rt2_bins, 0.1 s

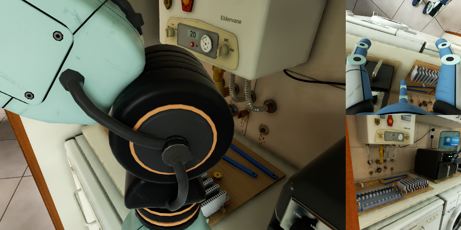R 393 -92 248, 0 0 -100, 0 100 0, 142, tips 0 -82 147, 71 41 147, -71 41 147. Base. Camera 345 -222 580, 31 79 -53, 93 -36 1

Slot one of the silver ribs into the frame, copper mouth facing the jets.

0 128 128 128 128 128 128 0 128 128 128 128 128 128 128 128 128 129 129 128
